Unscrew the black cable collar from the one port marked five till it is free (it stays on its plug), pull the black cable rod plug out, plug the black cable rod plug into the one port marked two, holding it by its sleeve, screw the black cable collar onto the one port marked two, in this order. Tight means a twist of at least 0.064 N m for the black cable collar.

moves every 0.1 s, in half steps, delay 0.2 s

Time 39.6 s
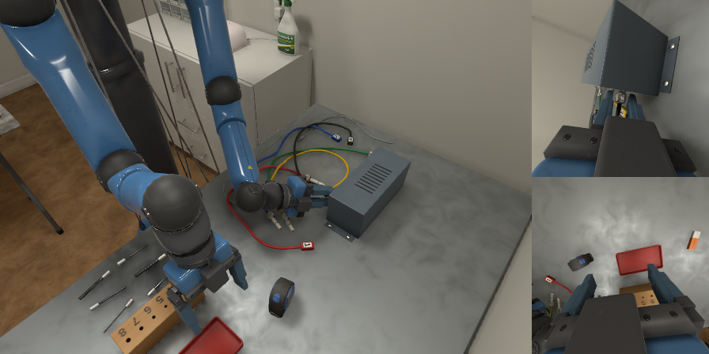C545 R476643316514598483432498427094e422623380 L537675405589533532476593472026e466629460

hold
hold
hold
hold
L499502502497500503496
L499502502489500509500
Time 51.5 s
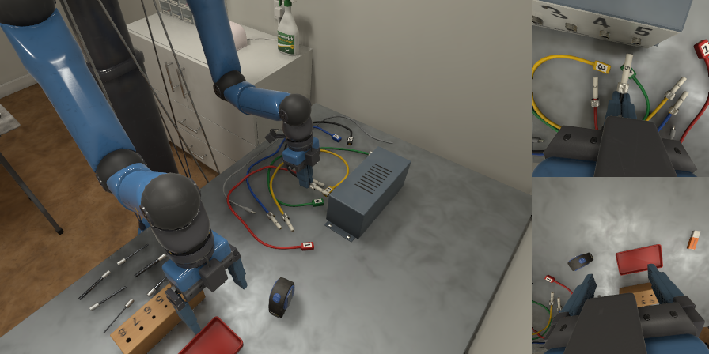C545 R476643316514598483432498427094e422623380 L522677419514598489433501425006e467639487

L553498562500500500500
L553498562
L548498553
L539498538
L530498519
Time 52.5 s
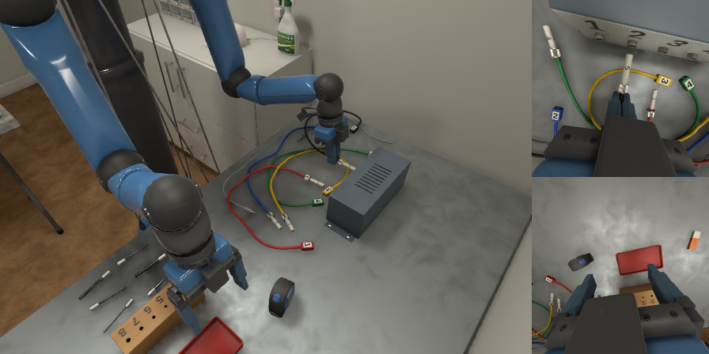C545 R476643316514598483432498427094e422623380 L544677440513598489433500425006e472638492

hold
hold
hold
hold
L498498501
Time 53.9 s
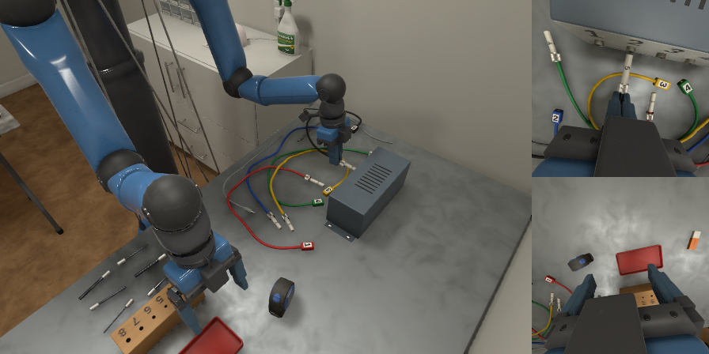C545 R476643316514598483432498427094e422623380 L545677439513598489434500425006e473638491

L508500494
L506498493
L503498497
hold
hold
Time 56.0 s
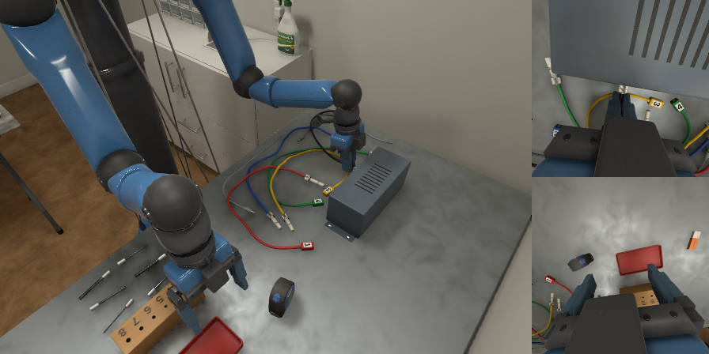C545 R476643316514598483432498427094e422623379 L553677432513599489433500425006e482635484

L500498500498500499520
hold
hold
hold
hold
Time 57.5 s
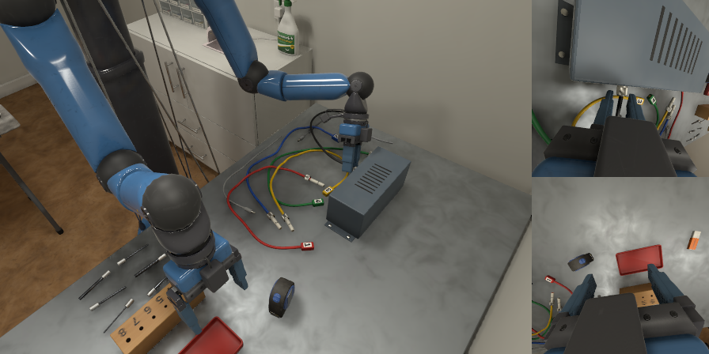C545 R476643316514598483432498427094e422623380 L553677430489581443444447436026e485635491

L504492493440486537500
L504492493449488534500
L504494495464492525500
L502496499479494515500
hold
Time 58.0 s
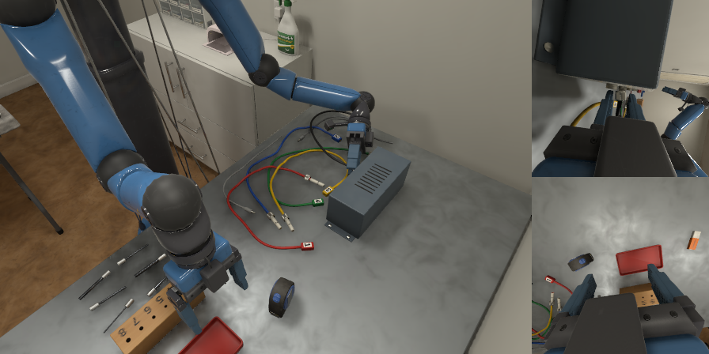C545 R476643316514598483432498427094e422623379 L555675427477532408477406474026e493632496

L500500500498500501500
hold
hold
L498498499502500501488
hold
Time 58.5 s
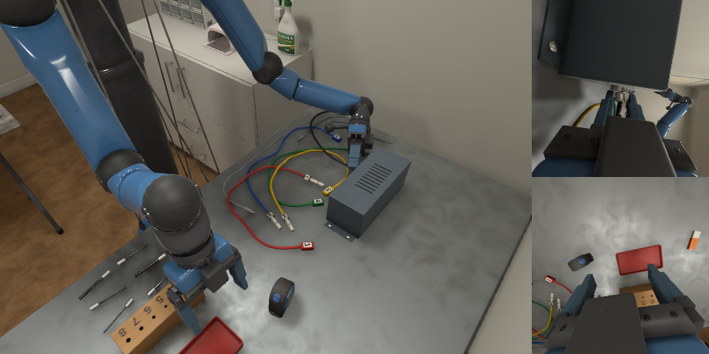C545 R476643316514598483432498427094e422623380 L555675427477525406481404480026e496631497

hold
L500500500
hold
L502500499503500497500
L504500495508500492496
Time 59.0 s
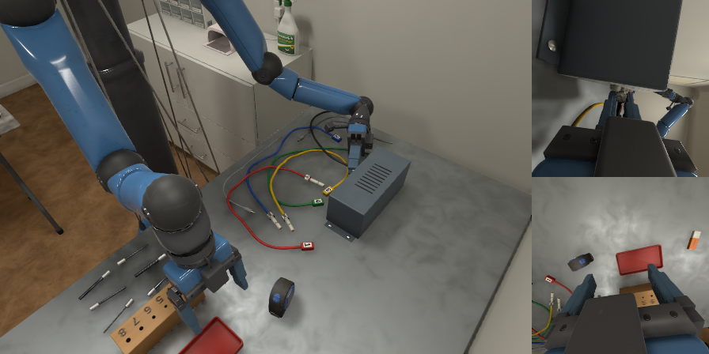C545 R476643316514598483432498427094e422623380 L555675427477525406482404479017e495631497

L504502493516500486500
L504502495524500480500
L504504495533500472500
L504504495539500465500
L505506497545500458500
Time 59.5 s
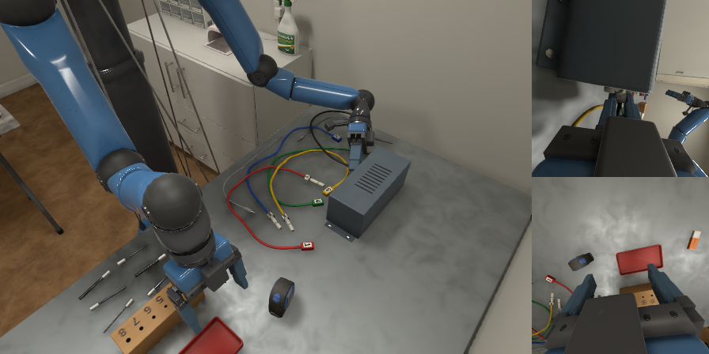C545 R476643317514598483432498427094e422623380 L556675427482542411469412464017e492633496

L505506497548500455500
L505506497550500456500
L505506497550502456500
L506506500550502456500
L506504500550502454500
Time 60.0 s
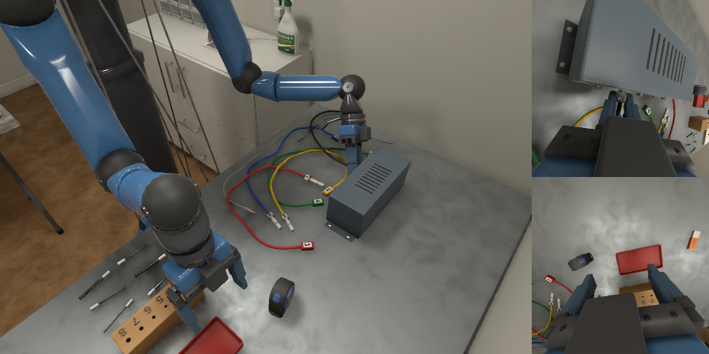C545 R476643316514598483432498427094e422623380 L556676427507580440442455432017e480637494

L506504500550502454500
L508504500550502456500
L508502500550502456500
L508502502550502456500
L508502502552502456500
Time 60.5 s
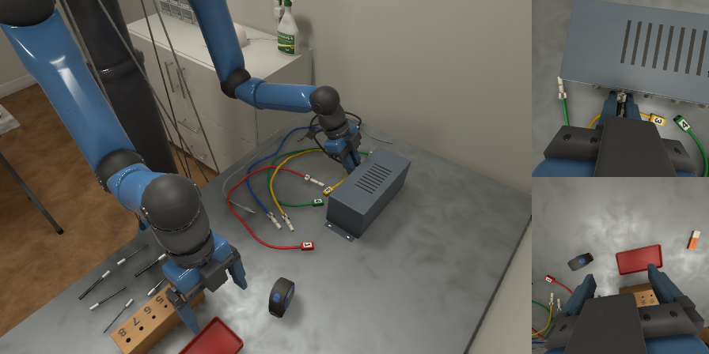C545 R476643316514598483432498427094e422623380 L558677428546587483435519426017e472638490

L508500502552502456500
L508500502552502456500
L508498502552502456500
L508498502549502458500
L508496502544500462500
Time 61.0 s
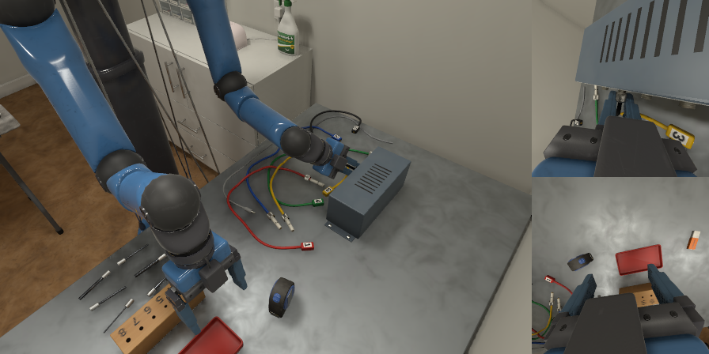C545 R476643316514598483432498427094e422623379 L558676429579558521457576451017e468638484

L506496500535500472500
L506498500522502481500
L506498500510502492500
L506500500502500499500
hold
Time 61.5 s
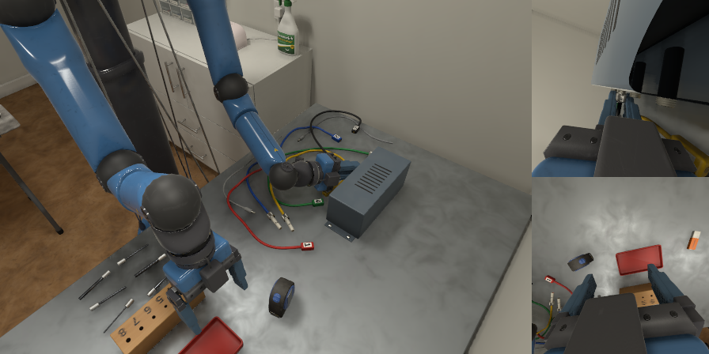C545 R476643316514598483432498427094e422623380 L559675429591524533482596479017e469635477

hold
L501500502
L498500506
L498500508
hold
hold
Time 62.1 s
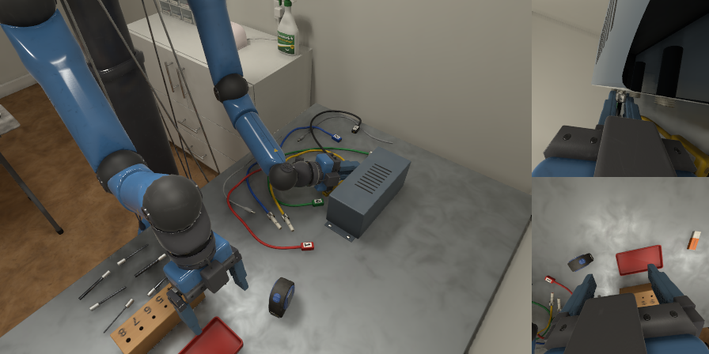C545 R476643316514598483432498427094e422623380 L559675429591524533482596479017e469636477

L501500504
L501500502500498500510
L501500502500498500509
hold
hold
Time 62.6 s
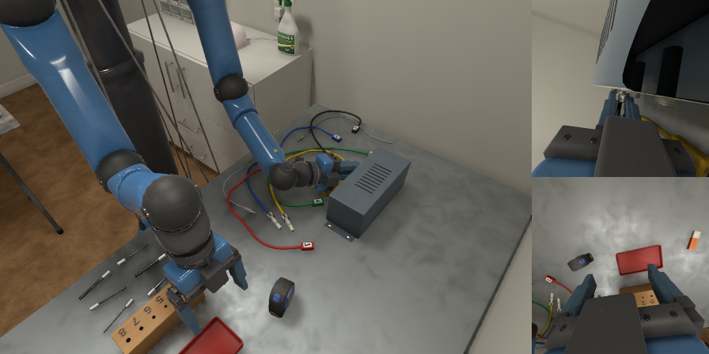C545 R476643316514598483432498427094e422623379 L559675429591524533482596479017e469635477

L501500502
hold
L500500500499500502500
L500500500489500509500
L500502500476500520500
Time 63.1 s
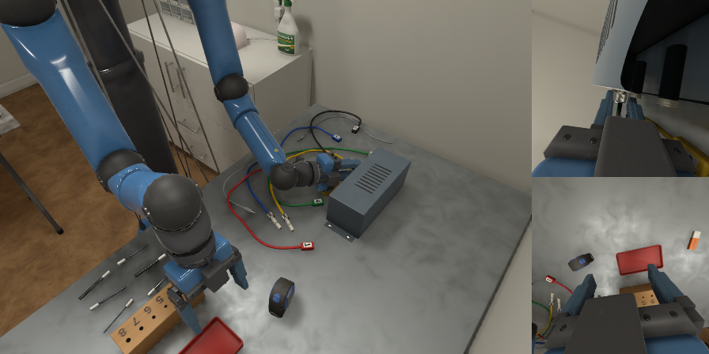C545 R476643316514598483432498427094e422623380 L559675430591525534482596479026e469635477

L498506501456500540500
L496508499439500556500
L495506495430500559500
L495504495429500561500
L494504492429500563500
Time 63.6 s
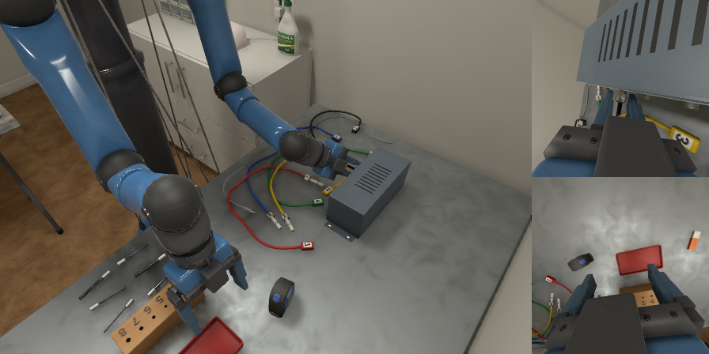C545 R476643316514598483432498427094e422623379 L559676430575564517452569446026e468638484

L494504490429500561500
L494502492429502561500
L493500494429502563500
L494498492429500563500
L494496492428500565500
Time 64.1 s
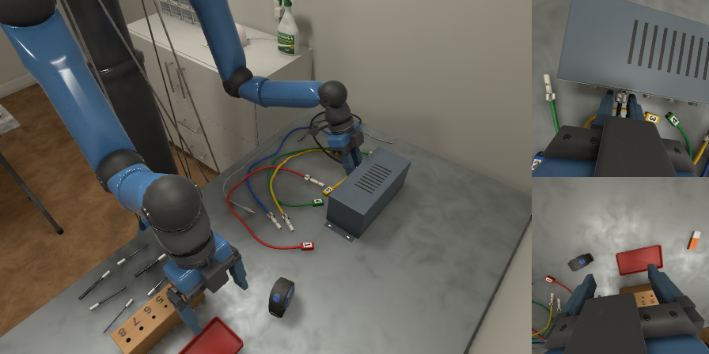C545 R476643316514598483432498427094e422623379 L557677428527588461434487426026e473638492

L495494495429500563500
L495494496434500559500
L497494497439500554500
L498494499453500543500
L498494499469500529488
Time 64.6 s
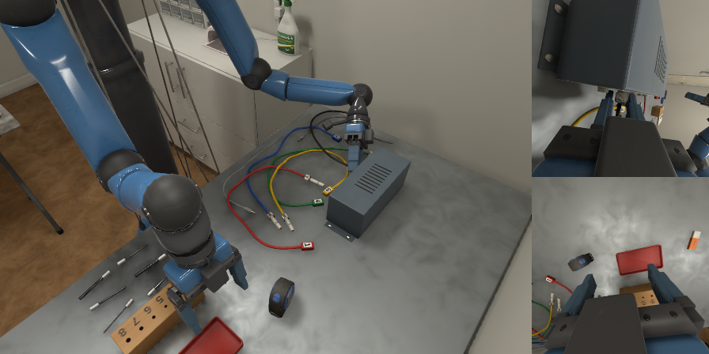C545 R476643316514598483432498427094e422623380 L556676426484548413465415460026e487635496

L498496499484500514500
hold
hold
hold
hold
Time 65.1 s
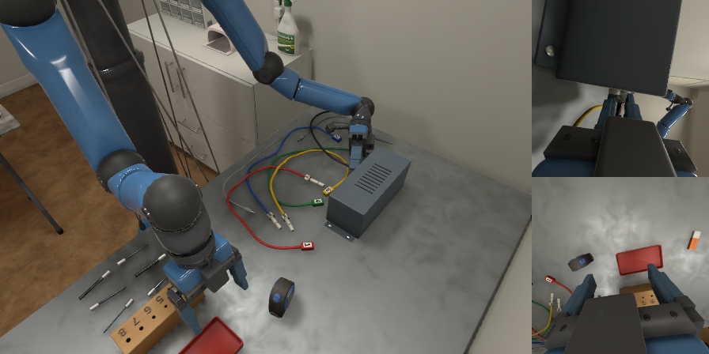C545 R476643316514598483432498427094e422623380 L556675426477525406482404479017e496630496

hold
L500498500506500493496
L500500500517500484500
L500504500533500472500
L500504500547502459500
L502506501555500453500
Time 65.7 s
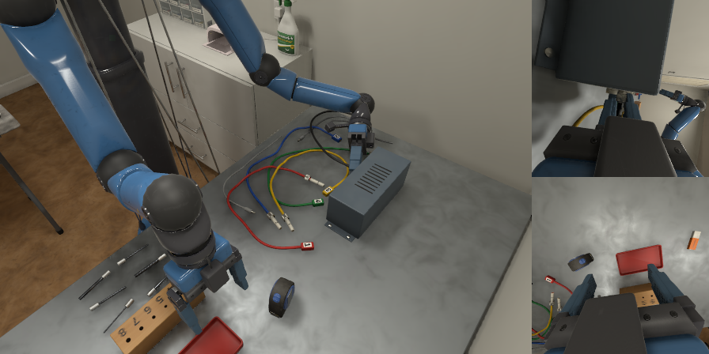C545 R476643316514598483432498427094e422623380 L556675426480536409473409469017e493632496

L501506502555500451500
L503506503556502449500
L503504503558502448500
L503504503558502449500
L505504505558502449500
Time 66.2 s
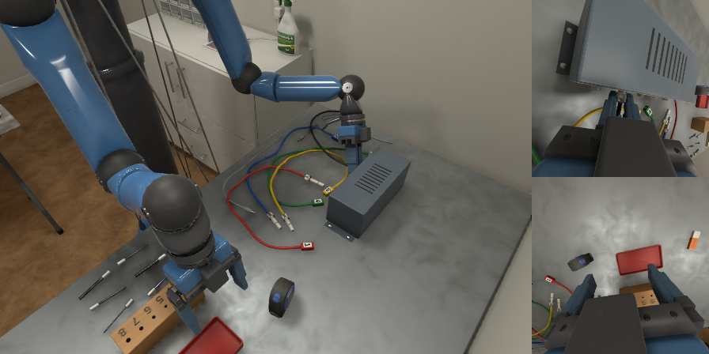C545 R476643316514598483432498427094e422623379 L557677427509581442440458431017e480637494

L505502505558502449500
L505502505558502449500
L505500505558502449500
L505500505559502450500
L505498505559502450500
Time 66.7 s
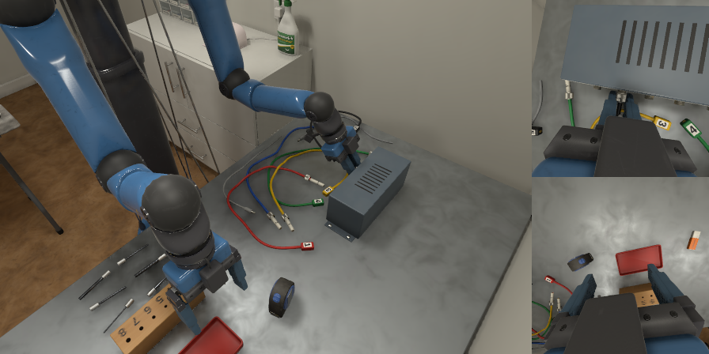C545 R476643316514598483432498427094e422623380 L558677428553584491438532428017e471638489

L505498505559502452500
L505496505556500453500
L505496505552500454500
L503496503541502466500
L502496501526502480510
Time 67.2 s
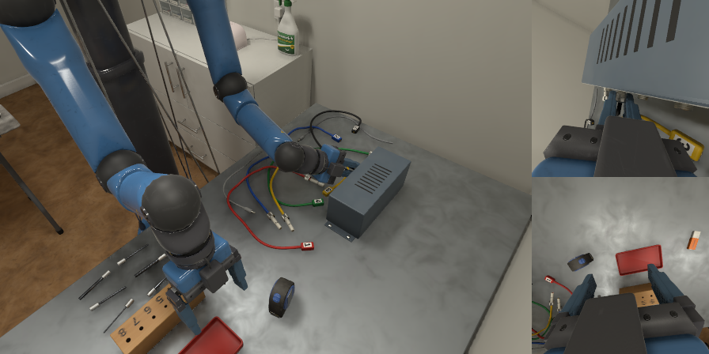C545 R476643316514598483432498427094e422623380 L559675429586542529469588463017e468637482

L502498501513500491509
hold
hold
hold
hold
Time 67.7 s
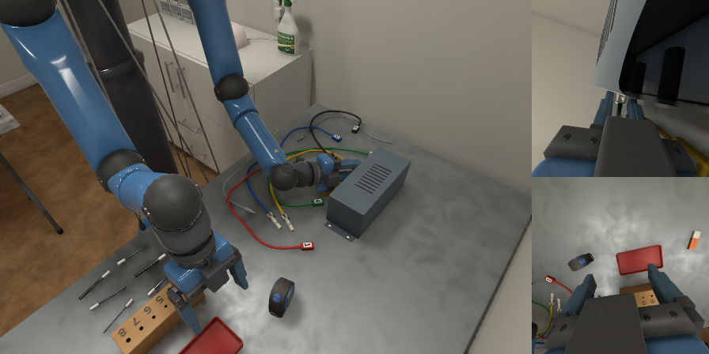C545 R476643316514598483432498427094e422623380 L559675430591524534482596479026e469635476

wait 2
L499502502489500509500
L499504502475500522500
L498506501456500540500
L496506499437500555500
L497506497429500561500
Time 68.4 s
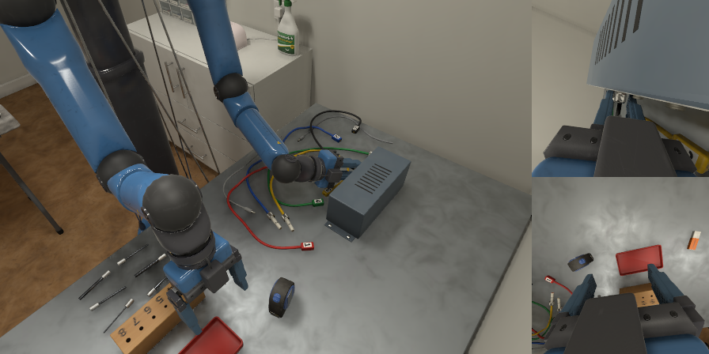C545 R476643316514598483432498427094e422623380 L559676430587540530470590467026e469636479

L495504495429500561500
L494504492431500562500
L492504492431502562500
L494502490429502563500
L494500492429500563500
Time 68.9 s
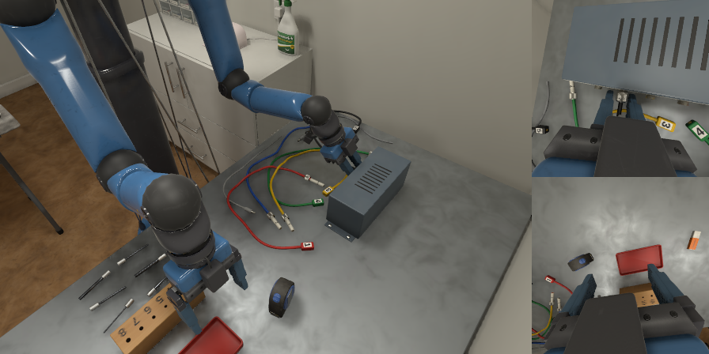C545 R476643316514598483432498427094e422623379 L558677429548587485436523427026e470638489

L493498494429500563500
L493496494428500565500
L493494494428500565500
L495494496434500560500
L497494497439500554500
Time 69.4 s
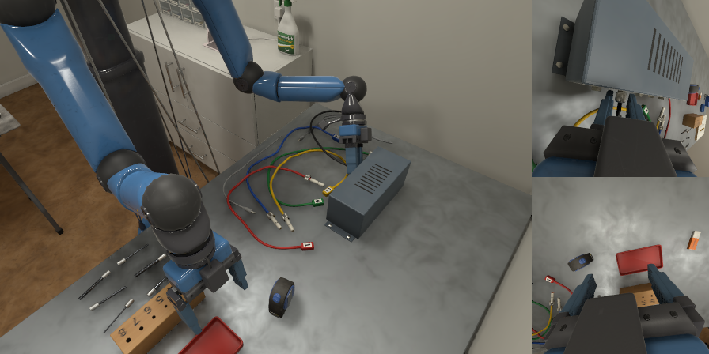C545 R476643316514598483432498427094e422623379 L556676426497569428448437442026e481636494

L499492498453500541500
L500494500468500526488
L498496499484500514500
L498498499
hold
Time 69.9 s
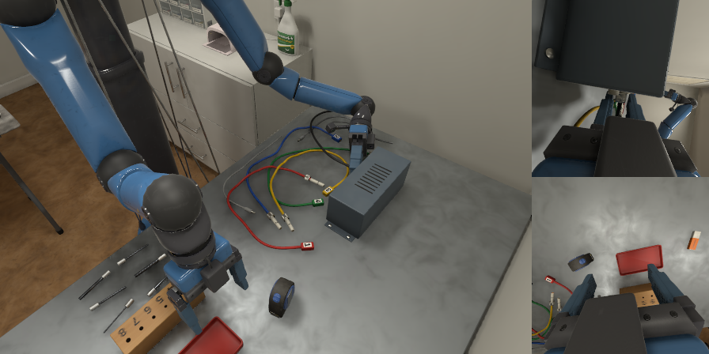C545 R476643316514598483432498427094e422623380 L556675426477526406481404479026e496631496

L500500500500500500500
hold
hold
L500500500508500494496
L500500500517500484500
L500504500533500472500
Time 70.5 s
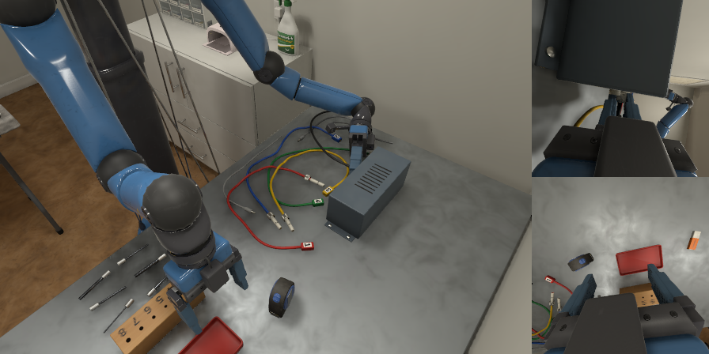C545 R476643316514598483432498427094e422623380 L556675426477525406482404479017e497630496

L499506502547500459500
L499506502553500452500
L501506502556500449500
L501506502558502449500
L503506505558502449500
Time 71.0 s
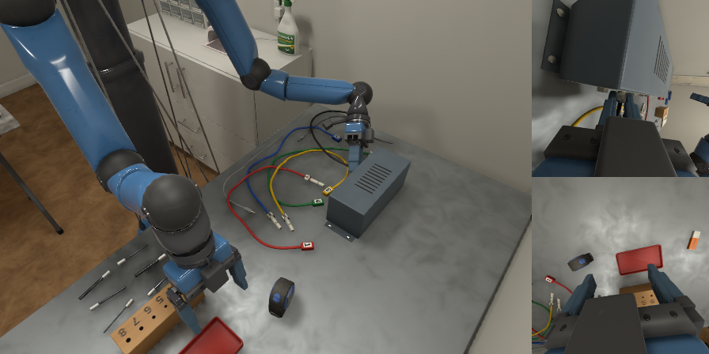C545 R476643316514598483432498427094e422623379 L556676426491562422455427448017e485635495

L503506505558502449500
L503504505558502449500
L505504505558502449500
L505502505558502449500
L504502507559502450500
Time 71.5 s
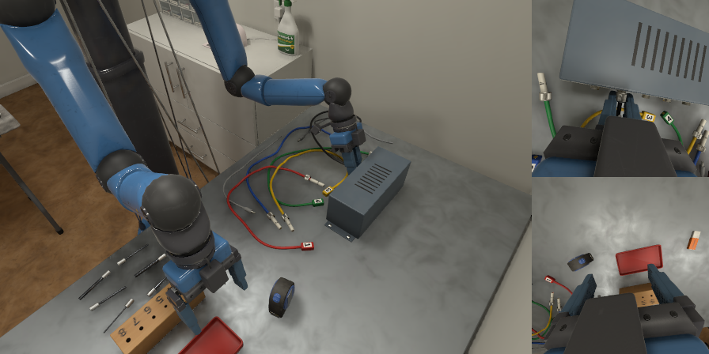C545 R476643316514598483432498427094e422623379 L557677428531589466434494425017e474638491

L504500507559502450500
L504500507559502450500
L504498507559500452500
L505498505556500453500
L503496505554500455500
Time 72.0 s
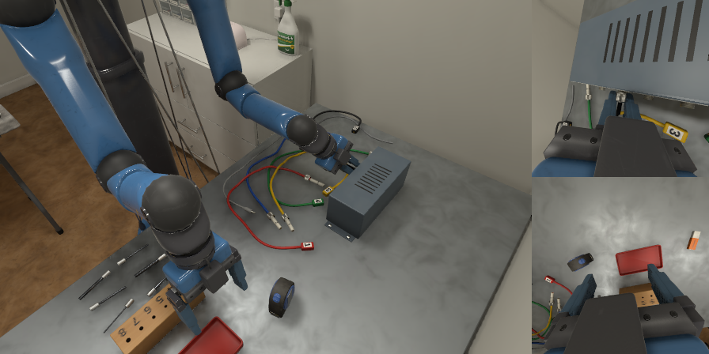C545 R476643316514598483432498427094e422623380 L559676429573567513450565443017e468638486

L503496503541500466500
L501498502526500480510
L501498502513500491509
hold
hold
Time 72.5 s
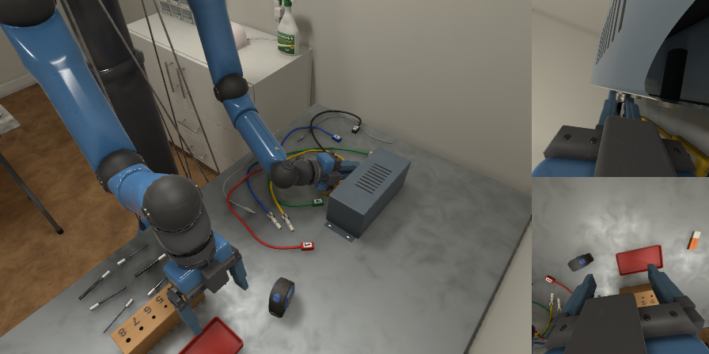C545 R476643316514598483432498427094e422623380 L559675430591526534481596478017e469635477

hold
hold
hold
hold
L500502500489500509500
L499504502475500522500
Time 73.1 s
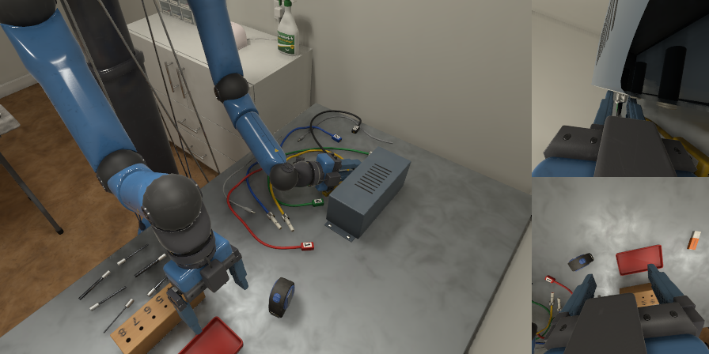C545 R476643316514598483432498427094e422623380 L559675430591524534482596479026e469635476

L498506501456500540500
L496508499437500555500
L497506495431500562500
L495504495431502562500
L494504492429502561500
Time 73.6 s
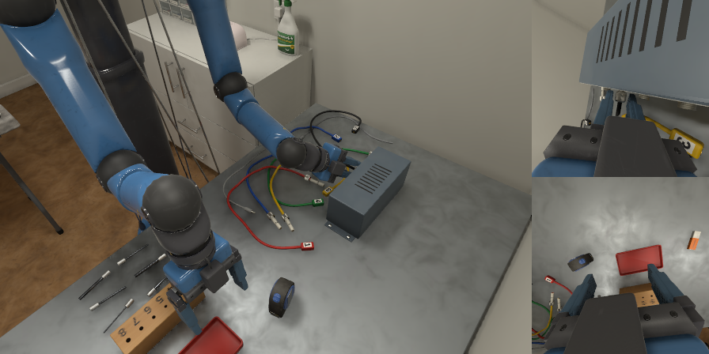C545 R476643316514598483432498427094e422623379 L559676430579558520457575451026e468638484

L492504492429500563500
L492502492429500563500
L494500492429500563500
L494498492429500563500
L493496494428502565500
